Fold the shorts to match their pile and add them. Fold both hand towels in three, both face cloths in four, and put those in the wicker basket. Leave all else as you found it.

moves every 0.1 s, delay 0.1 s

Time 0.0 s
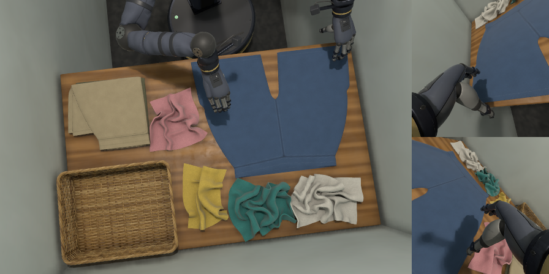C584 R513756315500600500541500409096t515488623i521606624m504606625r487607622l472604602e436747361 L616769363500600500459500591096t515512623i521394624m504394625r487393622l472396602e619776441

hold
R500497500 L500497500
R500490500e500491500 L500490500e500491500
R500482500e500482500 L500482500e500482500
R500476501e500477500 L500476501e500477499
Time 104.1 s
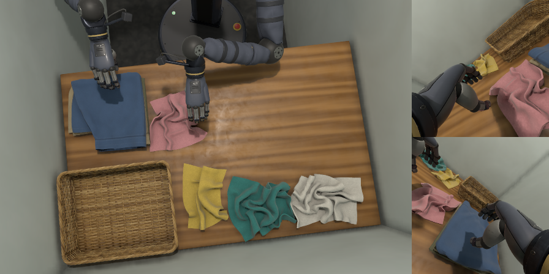C584 R425750327504594467512467406059t515510625i521584625m504584625r487584622l473587609e371751419 L492757298501596472493528596060t515491624i521416625m504415625r487415622l473413609e558756352

R517501497503499500500 L530507468503494500500e516494499
R517501496503500500500 L529507468503494501500e514493498
R516501496503500501500 L529506468503494501500e511493498
R515501496503499501500 L529507468503494500500e509494498
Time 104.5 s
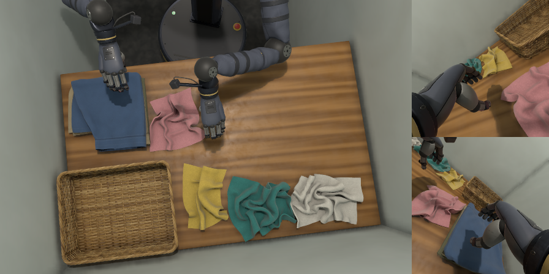C584 R432750325504596471512471405059t515510625i521584625m504584625r487584622l473587609e376752411 L504760284502597478483522596060t515491624i521416625m504415625r488415622l473413609e564754352

R515501497503499500500 L529508468502494500500e507493498
R515502497503500500500 L528508468502494500500
R515502497503500500500 L529507468503494501500
R515502497503499500500 L529508468503494501500
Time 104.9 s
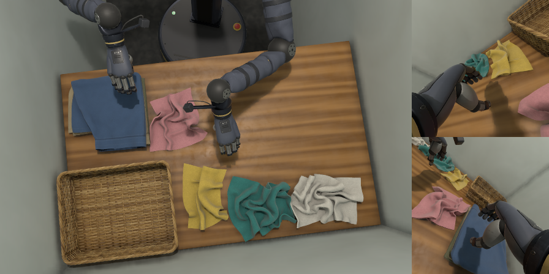C584 R439751324503597475513475404059t515510625i521584625m504584625r487584622l473587609e380753404 L517763270504598482475518595060t515491624i521416625m504415625r488415622l473413609e567751351

R514502497502499501500 L527508469502495500500
R511502498502500501500 L522506474501496500500
R508502499502500500500 L516505482501497500500
R504500500 L508502491
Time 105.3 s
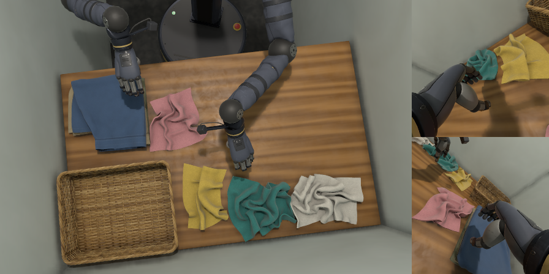C584 R444752323503598479514479403059t515510625i521584625m504584625r487584622l473587609e385753399 L528767258504599487468514594060t515491624i521416625m504415625r488415622l473413609e567747348

hold
hold
R500500500
B501500500
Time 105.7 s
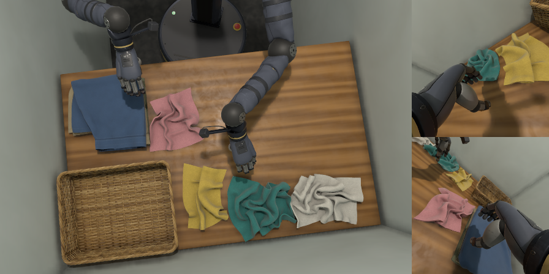C584 R445752323503598480514479403059t515510625i521584625m504584625r487584622l473587609e386753398 L529767257504599487468514594060t515491624i521416625m504415625r488415622l473413609e566746348

B510500503
B525500507
B539500511
B546501513
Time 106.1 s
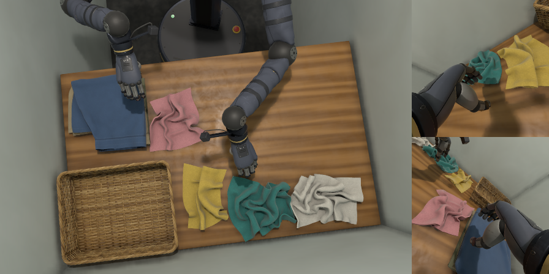C584 R445751316503598479515479403059t515510625i521584625m504584625r487584622l473587609e385753392 L530766252505599486466515593060t515491624i521416625m504415625r488415622l473413609e566746344

B546501514
B538500510
B522500505
hold
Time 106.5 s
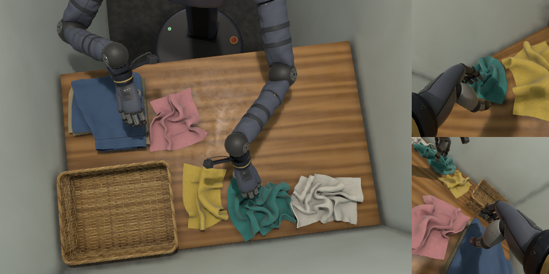C584 R446753295504598480518480404059t515510625i521584625m504584625r487584622l473587609e383753370 L533768234505599487463514592060t515491624i521416625m504415625r488415622l473413609e566746328

hold
hold
hold
hold
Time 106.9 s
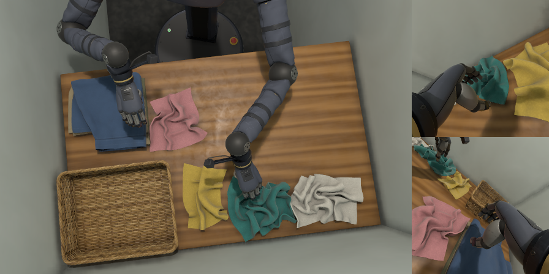C584 R446752296504598479519479404059t515510625i521584625m504584625r487584622l473587609e383753368 L533767235505599487463514592060t515491624i521416625m504415625r488415622l473413609e566746327

hold
hold
hold
hold
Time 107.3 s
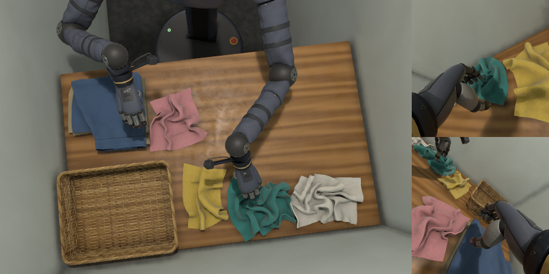C584 R446752296504598480519479404059t515510625i521584625m504584625r487584622l473587609e383753368 L533767234505599487463514592060t515491624i521416625m504415625r488415622l473413609e566746327

hold
L500506498501499500500t500495500i500502500m500501500r500503500l500503500
L500511497502498501500t501485499i500508500m500504500
L500518495502498501500t500493500i500503500m500502500r500502500
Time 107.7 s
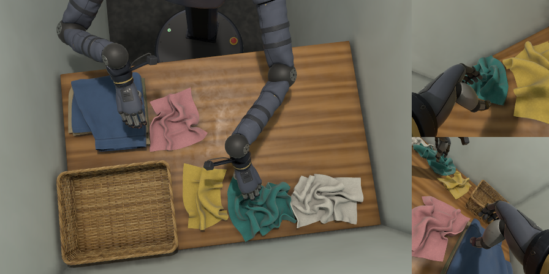C584 R446752296504598480519479404059t515510625i521584625m504584625r487584622l473587609e383753368 L533769234505599488462513592058t515489624i521417625m504416625r488416622l473415610e566747327

L501524493503497501500t500502500i499500500m500502500
L501527492504496502500i500497500
L501525493504495502500
L500522495504495502500
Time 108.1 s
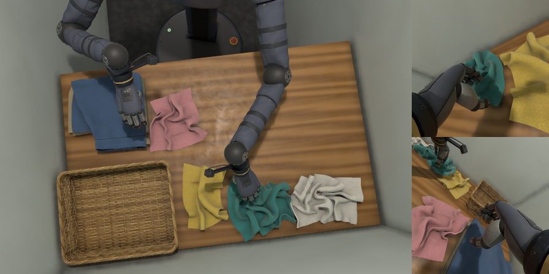C584 R446752296504598480519479404059t515510625i521584625m504584625r487584622l473587609e383753368 L534779231503600493457507590054t515487624i521419625m504418626r488418622l473416610e562747326

L500518497503496502500
L500513499502498501500
L501509500
L500507500
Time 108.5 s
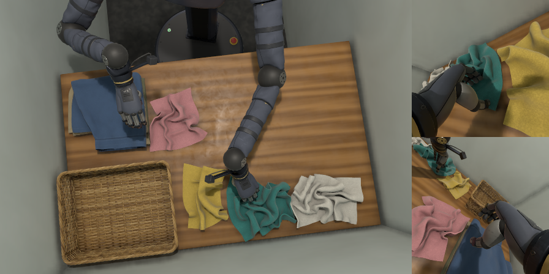C584 R446752296504598480519479404059t515510625i521584625m504584625r487584622l473587609e383753368 L534786230501600498453502588055t515488624i521418625m504418626r488418622l473416610e557748325

L500507500
L500506500
L500505500
L500505501
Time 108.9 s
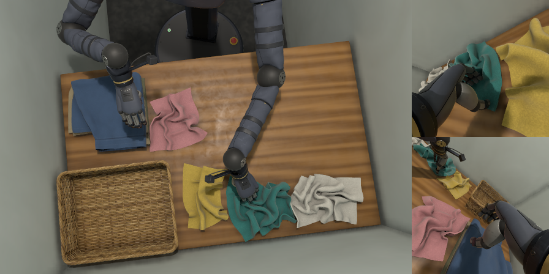C584 R446752296504598480519479404059t515510625i521584625m504584625r487584622l473587609e383753368 L534788230502600497453503588055t515488624i521419625m504418625r488418622l473416610e557748326

hold
Lm500499500
hold
Lt500499500r500503500l500503500
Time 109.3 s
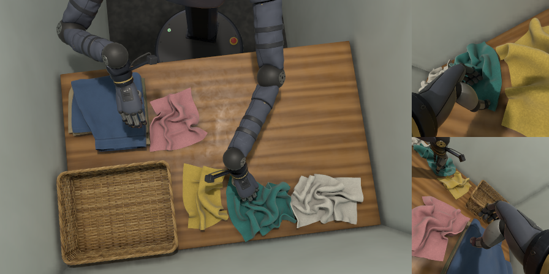C584 R446752296504598480519479404059t515510625i521584625m504584625r487584622l473587609e383753368 L534788230502600497453503588055t515488624i521418625m504418625r488418622l473416610e557748326

Lt501487499i500506500m500504500r500506500l500506500
Lt502473496i500514499m500507499
Lt503459488i499522496m500512498r500504500
L500504500500500500500t504460484i499526494m500515497r500506500l500505500
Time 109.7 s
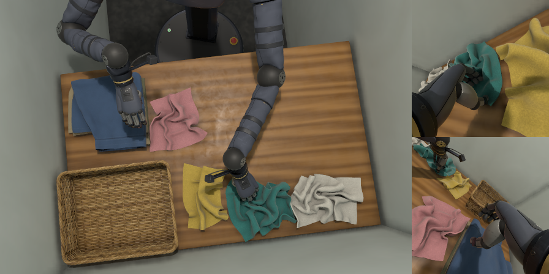C584 R446752296504598480519479404059t515510625i521584625m504584625r487584622l473587609e383753368 L534788230502600497453503588033t516471623i521425625m504423625r488423622l473422610e557748326

L500504501t502476490m500513498r500509500l500509500
Lt501493497i500512497r500509500l500509500
Lt500501501i500507499m500502500r500505500l500504500
Lt498514506i500501501m500498502r500501500
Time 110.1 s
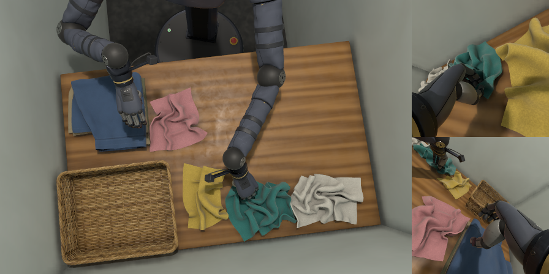C584 R446752296504598480519479404059t515510625i521584625m504584625r487584622l473587609e383753368 L534788230502600496453504588001t517451616i520435623m504435623r488432622l473430610e557749326

Lt498523508i501496502m500496503r500498500l500498500
L500503501500500499500t498521507i501497502m500498502r500501500l500501500
Lr500501500l500501500
Lt499502501i500501501m500503501r500504500l500504500
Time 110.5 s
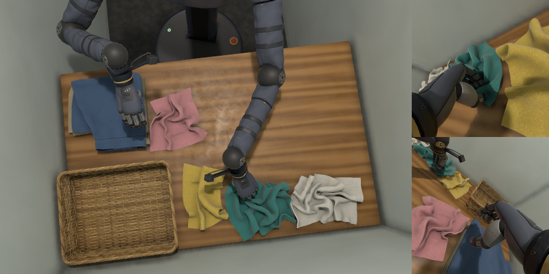C584 R446752296504598480519479404059t515510625i521584625m504584625r487584622l473587609e383753368 L534788230503600495453505588023t515471624i521434625m504433625r488432622l473430610e557749326

L500504500500500500500t501489498i500503499m500502499r500505500l500506500
Lt502477493i500509497m500505498r500505500
L500504501500500500500t504463484i499518493m501509496r500504500l500504500
L500504501500500499500t505464480i499520492m501510496
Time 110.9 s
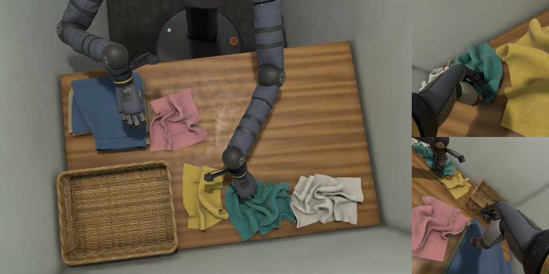C584 R446752296504598480519479404059t515510625i521584625m504584625r487584622l473587609e383753368 L534788230503600495453506588006t516459621i521439624m504437624r488437622l473436610e557749326

Li499519493m500509497r500502500l500502500
L500503501500500500500i499520492r500502500
L501503500500500500500t505471482i499521492m500508497r500503500l500502500
Lt505471482i500522491m501508497l500502500
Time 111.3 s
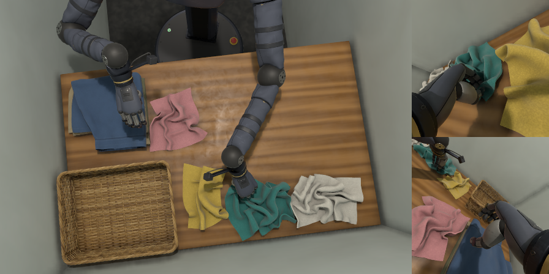C584 R446752296504598480519479404059t515510625i521584625m504584625r487584622l473587609e383753368 L533788230503600494453507588000t515455620i519438624m504441623r488440622l473438610e557750327

Li501523491m501508497r500502500l500502500
Lt506470482m501509497
Li498523491r500501500l500502500
Lr500502500
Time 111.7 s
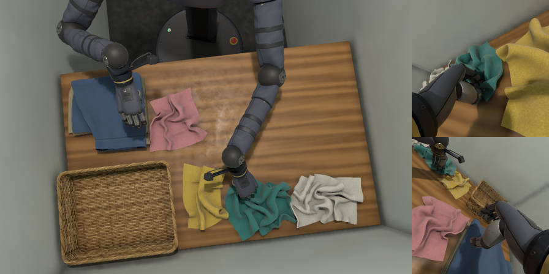C584 R446752296504598480519479404059t515510625i521584625m504584625r487584622l473587609e383753368 L534788230504600494453507588000t516454620i522438624m504441623r488442622l472440610e558750327

Lt505470481i497524490m500510496
Lt504469481r500502500l500501500
Ll500501500
Lt504470481i491518492m501511496r500502500l500502500
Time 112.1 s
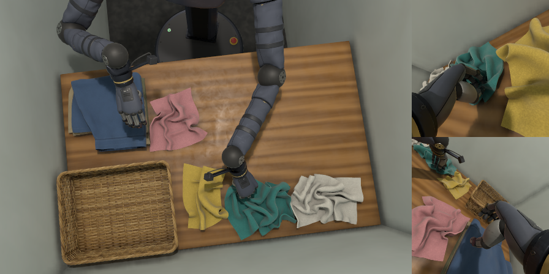C584 R446752296504598480519479404059t515510625i521584625m504584625r487584622l473587609e383753368 L534789230504600494453507588000t517453620i529444623m504441624r488444622l472442610e558750327

Li490517493
hold
Li494521491m500512495
Lt508470481i497522490r500501500l500501500
